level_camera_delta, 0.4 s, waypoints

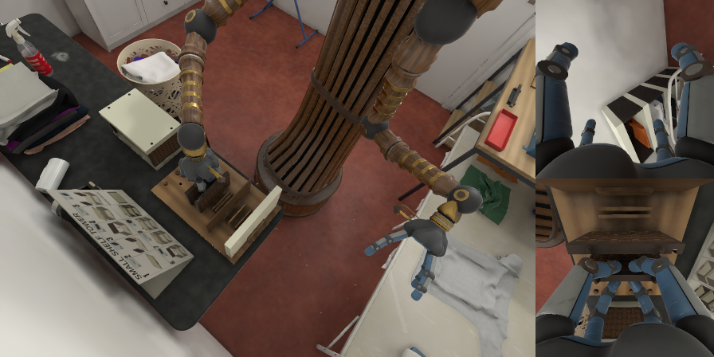R -156 938 443, 0 100 0, -99 0 -10, 27, tips 0 -22 180, 24 0 179, 0 24 179, -24 0 179. L 475 803 104, -56 57 -60, -4 70 71, 195, tips 0 110 179, 110 0 179, 0 -110 179, -110 0 179. Base. Camera 1803, 9 90 44, 99 -10 0

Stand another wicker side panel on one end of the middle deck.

R500500500500500500480t500512495i486501493m500485493r515499493 L500500500500500500500m500500500
